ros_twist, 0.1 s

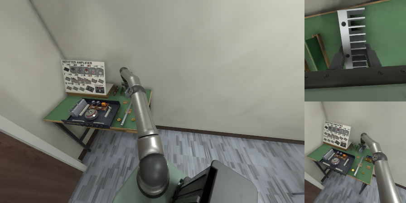R 665 -440 44, 7 -15 -99, -91 -41 0, 41. Camera -18 84 688, 43 -57 -70, -80 -60 0

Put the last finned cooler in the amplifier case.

twist: {linear: {x: 0.000, y: -0.001, z: 0.148}, angular: {x: 0.00, y: 0.00, z: 0.00}}
gripper: {position: 0.031}
